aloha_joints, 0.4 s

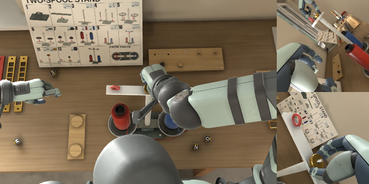R joints 146 14 73 134 59 -1 14, 372 -2 1162, 1 0 -100, 95 31 1, 22, tips 12 22 104, 20 57 105, 6 56 105, -9 36 47. L joints 133 91 45 111 45 -47 -128, 382 280 1072, 9 -41 -91, -19 89 -42, 23, tips 14 -14 91, 14 -64 91, 5 -36 62, -8 -34 55. Torso joints 823. Base. Camera 77 30 1935, 35 0 -94, -3 -100 -1
[2.328, 1.592, 0.781, 1.939, 0.779, -0.826, -2.242, 0.29, 0.014, -0.014, 0.091, 0.014, -0.064, 0.091, 0.005, -0.036, 0.062, -0.008, -0.034, 0.055, 2.552, 0.252, 1.273, 2.330, 1.023, -0.018, 0.238, 0.27, 0.012, 0.022, 0.104, 0.020, 0.057, 0.105, 0.006, 0.056, 0.105, -0.009, 0.036, 0.047, 0.823, 0.000, 0.000, 0.000]

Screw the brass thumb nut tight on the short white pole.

[2.329, 1.593, 0.781, 1.940, 0.779, -0.826, -2.242, 0.29, 0.014, -0.014, 0.090, 0.013, -0.064, 0.092, 0.005, -0.036, 0.062, -0.008, -0.034, 0.055, 2.551, 0.250, 1.273, 2.328, 1.021, -0.020, 0.242, 0.31, 0.012, 0.020, 0.104, 0.020, 0.060, 0.105, 0.006, 0.057, 0.105, -0.009, 0.036, 0.047, 0.823, 0.000, 0.000, 0.000]
